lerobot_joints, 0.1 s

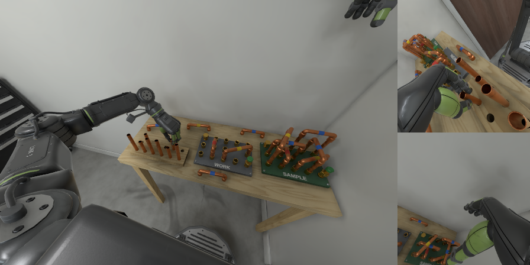R joints 129 26 -82 60 -94 99 -144, 551 -180 522, 0 0 -100, 100 -4 0, 96, tips 15 -12 123, 21 106 124, 4 106 125, -13 107 122, -28 104 102. L joints 66 62 -71 91 117 -77 -79, 429 270 74, -1 -3 -100, 18 98 -3, 8, tips 15 -33 124, 24 -56 125, 6 -55 125, -10 -40 61, -21 -39 56. Torso joints 457. Base. Camera 99 27 559, 64 22 -74, 32 -95 0
{"right_j1.pos": 128.6, "right_j2.pos": 25.8, "right_j3.pos": -82.0, "right_j4.pos": 60.4, "right_j5.pos": -94.1, "right_j6.pos": 99.2, "right_j7.pos": -144.1, "right_grip.pos": 100, "right_thumb_x.pos": 15.0, "right_thumb_y.pos": -12.0, "right_thumb_z.pos": 123.1, "right_index_x.pos": 21.1, "right_index_y.pos": 105.6, "right_index_z.pos": 124.2, "right_middle_x.pos": 4.0, "right_middle_y.pos": 106.3, "right_middle_z.pos": 125.3, "right_ring_x.pos": -12.5, "right_ring_y.pos": 106.7, "right_ring_z.pos": 121.6, "right_little_x.pos": -28.1, "right_little_y.pos": 104.4, "right_little_z.pos": 102.2, "left_j1.pos": 65.6, "left_j2.pos": 62.3, "left_j3.pos": -71.5, "left_j4.pos": 90.9, "left_j5.pos": 116.9, "left_j6.pos": -77.0, "left_j7.pos": -78.8, "left_grip.pos": 8, "left_thumb_x.pos": 15.1, "left_thumb_y.pos": -33.1, "left_thumb_z.pos": 124.0, "left_index_x.pos": 24.2, "left_index_y.pos": -56.0, "left_index_z.pos": 125.4, "left_middle_x.pos": 6.2, "left_middle_y.pos": -55.5, "left_middle_z.pos": 125.2, "left_ring_x.pos": -9.6, "left_ring_y.pos": -40.2, "left_ring_z.pos": 61.4, "left_little_x.pos": -20.5, "left_little_y.pos": -39.2, "left_little_z.pos": 55.8, "t1.pos": 457.4, "forward.pos": 0.0, "left.pos": 0.0, "turn_left.pos": 0.0}

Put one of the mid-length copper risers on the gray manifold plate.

{"right_j1.pos": 128.6, "right_j2.pos": 25.8, "right_j3.pos": -82.0, "right_j4.pos": 60.4, "right_j5.pos": -94.1, "right_j6.pos": 99.2, "right_j7.pos": -144.1, "right_grip.pos": 100, "right_thumb_x.pos": 14.9, "right_thumb_y.pos": -12.0, "right_thumb_z.pos": 123.1, "right_index_x.pos": 21.1, "right_index_y.pos": 105.6, "right_index_z.pos": 124.3, "right_middle_x.pos": 3.9, "right_middle_y.pos": 106.3, "right_middle_z.pos": 125.3, "right_ring_x.pos": -12.6, "right_ring_y.pos": 106.7, "right_ring_z.pos": 121.6, "right_little_x.pos": -28.2, "right_little_y.pos": 104.3, "right_little_z.pos": 102.2, "left_j1.pos": 65.8, "left_j2.pos": 62.3, "left_j3.pos": -71.4, "left_j4.pos": 91.0, "left_j5.pos": 116.9, "left_j6.pos": -77.1, "left_j7.pos": -78.6, "left_grip.pos": 0, "left_thumb_x.pos": 16.1, "left_thumb_y.pos": -43.5, "left_thumb_z.pos": 121.1, "left_index_x.pos": 22.7, "left_index_y.pos": -50.1, "left_index_z.pos": 123.4, "left_middle_x.pos": 5.9, "left_middle_y.pos": -51.0, "left_middle_z.pos": 122.7, "left_ring_x.pos": -9.7, "left_ring_y.pos": -40.2, "left_ring_z.pos": 59.3, "left_little_x.pos": -20.6, "left_little_y.pos": -39.2, "left_little_z.pos": 54.3, "t1.pos": 457.4, "forward.pos": 0.0, "left.pos": 0.0, "turn_left.pos": 0.0}
